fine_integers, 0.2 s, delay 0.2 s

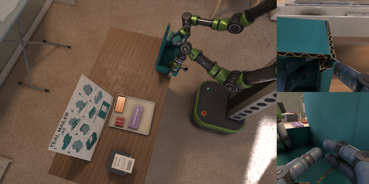R 604 -93 82, 52 85 -1, 85 -52 9, 1, tips 0 -10 145, 12 9 147, -12 9 147. L 577 118 21, 23 1 -97, 8 100 3, 3, tips 0 8 144, 12 -12 144, -12 -12 144. Base. Camera 602 766 1197, 11 -36 -93, -96 -27 -1
60363,-9298,8204,-15895,-9927,-16552,147,0,-965,14544,1152,922,14669,-1151,862,14685,57700,11849,2083,1157,29096,284,333,0,847,14381,1152,-1216,14433,-1151,-1177,14432,0,0,0

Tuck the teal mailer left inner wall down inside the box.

60381,-9294,7680,-15923,-9869,-16512,171,0,-951,14519,1152,935,14666,-1151,785,14611,57749,11958,2044,1183,29131,326,612,0,861,14451,1151,-1592,14642,-1152,-1319,14545,11,-7,-4
